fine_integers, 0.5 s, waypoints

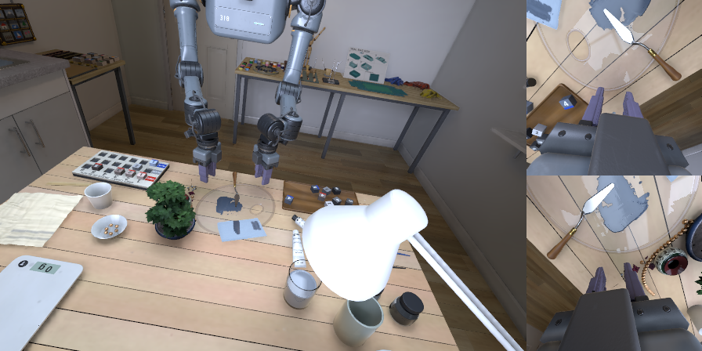R 516 -17 71, 0 1 -100, 95 -32 -1, 35. L 469 174 66, 0 -1 -100, -78 -63 0, 37. Base. Camera 1199 184 616, -80 -1 -59, -10 99 13
51560,-1684,7078,-25435,-18320,12,3524,46853,17431,6573,28316,-13504,56,3724,0,0,0

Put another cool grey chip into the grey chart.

51570,-1648,7112,-25437,-18322,14,3524,46833,17465,6598,28313,-13503,57,3724,-123,15978,44
